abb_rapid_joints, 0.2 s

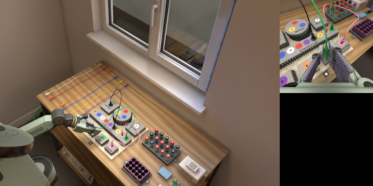R joints -109 75 80 134 82 56 14, 634 129 906, 65 -46 -61, -58 -82 0, 12. Torso joints 617. Base. Camera 106 -657 2170, 52 47 -71, 70 -71 4
MoveAbsJ [-109.1,75.3,79.7,133.8,81.9,56.4,14.1], vmax, fine, tool0;
g_MoveTo 11.9;
Set_torso [617.0];
Set_base [0.0,0.0,0.0];

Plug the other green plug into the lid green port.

MoveAbsJ [-105.3,74.2,84.6,132.9,88.9,53.2,11.3], vmax, fine, tool0;
g_MoveTo 9.6;
Set_base [0.2,0.1,0.0];
